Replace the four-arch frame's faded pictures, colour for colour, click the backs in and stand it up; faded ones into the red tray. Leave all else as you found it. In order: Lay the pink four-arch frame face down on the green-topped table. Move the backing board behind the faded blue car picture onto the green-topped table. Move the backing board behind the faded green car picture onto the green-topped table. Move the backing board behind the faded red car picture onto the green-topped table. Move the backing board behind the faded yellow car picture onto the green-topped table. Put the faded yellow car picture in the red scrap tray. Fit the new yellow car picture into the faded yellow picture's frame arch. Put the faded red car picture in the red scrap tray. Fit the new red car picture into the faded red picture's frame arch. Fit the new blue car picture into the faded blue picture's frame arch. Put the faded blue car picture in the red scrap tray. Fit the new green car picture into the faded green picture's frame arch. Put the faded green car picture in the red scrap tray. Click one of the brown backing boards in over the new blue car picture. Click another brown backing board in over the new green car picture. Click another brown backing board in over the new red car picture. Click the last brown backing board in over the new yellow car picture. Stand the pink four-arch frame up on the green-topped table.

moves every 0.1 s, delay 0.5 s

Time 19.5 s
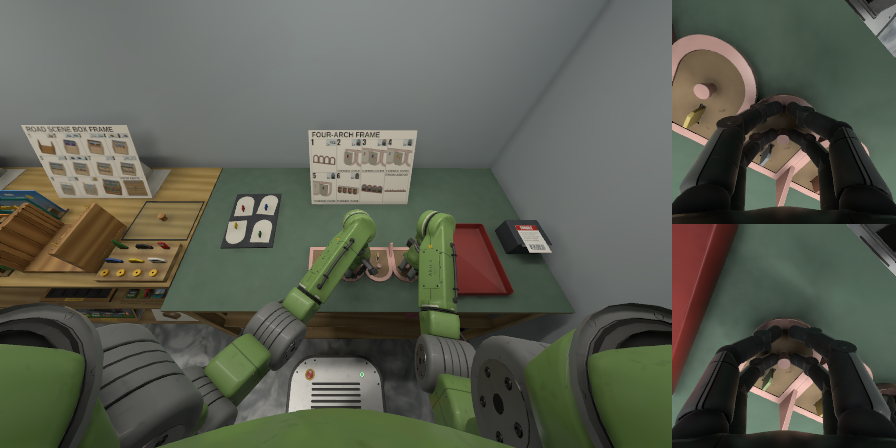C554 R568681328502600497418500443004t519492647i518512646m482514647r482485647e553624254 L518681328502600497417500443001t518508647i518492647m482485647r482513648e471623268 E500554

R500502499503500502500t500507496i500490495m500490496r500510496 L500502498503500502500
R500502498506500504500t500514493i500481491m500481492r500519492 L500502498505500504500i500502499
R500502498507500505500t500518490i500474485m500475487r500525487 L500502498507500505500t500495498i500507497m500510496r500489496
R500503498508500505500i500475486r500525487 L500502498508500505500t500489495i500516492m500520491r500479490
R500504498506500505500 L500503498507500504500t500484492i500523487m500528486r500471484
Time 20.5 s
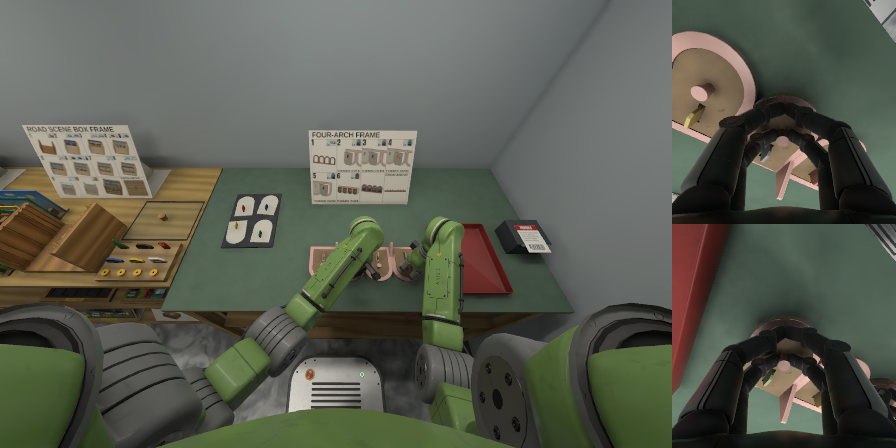C554 R568681329496600508418501443000t519497646i518507646m482511645r482488646e553626250 L518681329495600508418500443000t518506645i518495645m482487646r482510647e472624266 E500554

R499490500495500497500 L498490501495500497500
R499490499496500497500 L498491499495500497500
R499493498497501498500 L499493498497499497500
R498496499
L500499499499500500500
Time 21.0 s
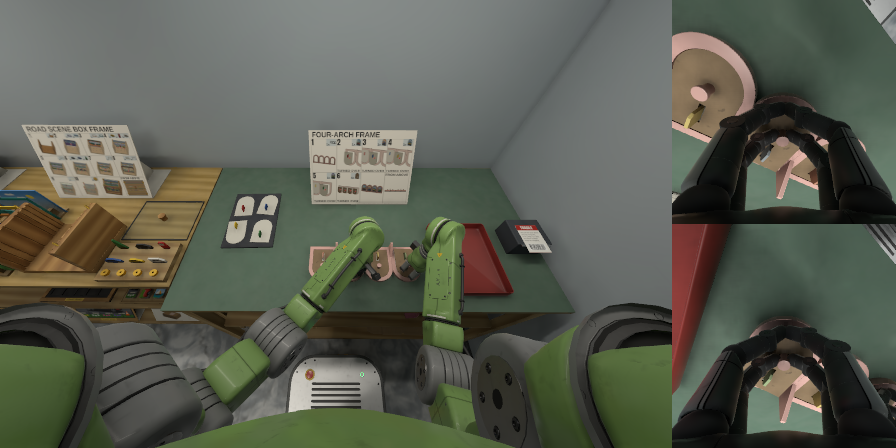C554 R568681328496600505418500443000t519497646i518507646m482511645r482488646e553626249 L518680328496600506417500444000t518506645i518496645m482488646r482510647e472624265 E500554

hold
Lt500491496i500513493m500518492r500482491
L499500499t500499499i500503498m500508497r500492496
Lt500501500i500500499m500505499r500495498
hold
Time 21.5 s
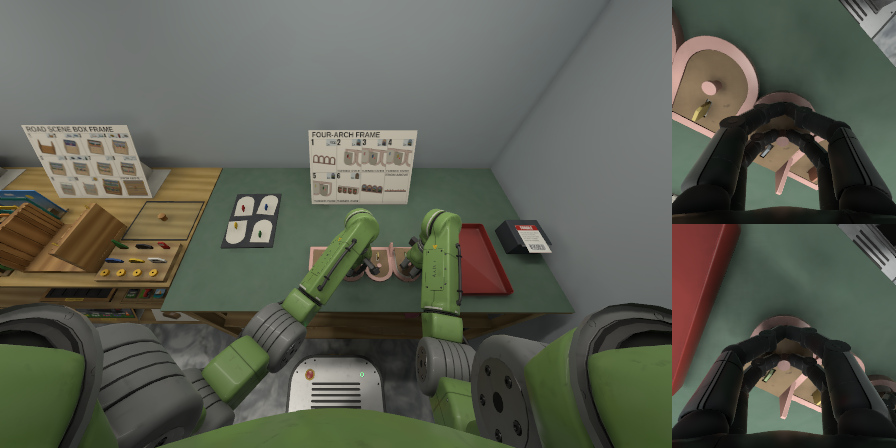C554 R568677328500600500417500444000t519497646i518507646m482511645r482488646e553624253 L518678328500600500418500443000t518506645i518496645m482488646r482510647e472622267 E500554

Li500501500m500506498
L499500499
L498500499t500493497i500510496m500515494r500485494
Lt500487493i500520489m500524488r500476488
Li500518489
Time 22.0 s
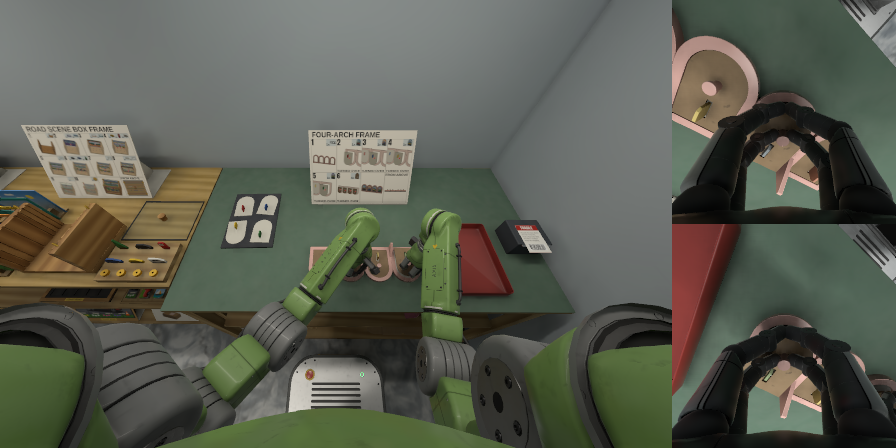C554 R568677328500600500417500444000t519497646i518507646m482511645r482488646e553624253 L518678328500600500418500443000t518508645i518494645m482487647r482511647e472622267 E500554

Lt500495497i500508496m500514494r500486494
Lt500501500i500499500m500505498r500495498
R500497500500500499500t500515492i500478488m500480490r500521490 L500496500t500502500
R499492502500500497500t500514493i500479489m500481491r500519491 L500491500501500499500
R499489512501499497500t500513494i500481491m500483492r500518492 L499488510m500506498r500494498
R499492527t500512494m500484493r500517492 L498490526t500495498i500507497m500513495r500487495
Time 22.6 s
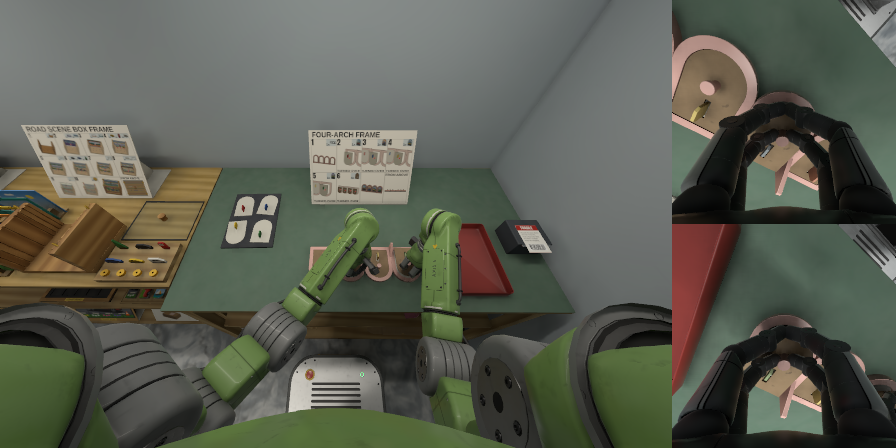C554 R568677328500600500417500444000t519497646i518507646m482511645r482488646e553624253 L518678328500600500418500443000t518506645i518496645m482487647r482510647e472622267 E500554

R499496543500500499500i500482491r500516493 L499494543t500490495i500514493m500520491r500481491
R499499556m500485493 L501498556t500490496
R500500562i500483491r500515493 L501500562t500498499i500503499m500510496r500490496
R500501562t499511494i500483492m500485494 L500501562501501499500t500501501i500499501m500505498r500495498
R499507549 L499507549
